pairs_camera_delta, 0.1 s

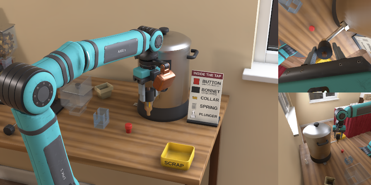R 36 11 1661, 2 89 46, 75 -31 58, 51. Base. Camera 1731, -2 -89 -46

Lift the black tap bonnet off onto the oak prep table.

position x=+0 y=+0 z=+0 rotation rx=+0.3 ry=+19.6 rz=+10.0
